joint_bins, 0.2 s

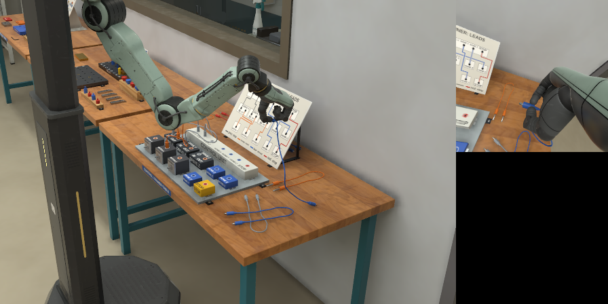R joints 57 33 99 34 -106 -23, 507 -409 317, 5 20 -98, 98 -22 0, 0, tips 23 41 129, 25 66 131, 8 54 76, -13 52 67. Torso joints 695. Base. Camera -564 -1848 1078, 47 76 -44, 85 -52 1

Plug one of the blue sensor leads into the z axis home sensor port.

126 130 125 127 130 129 1 128 128 128 128 128 128 128 128 128 128 128 128 128 123 128 128
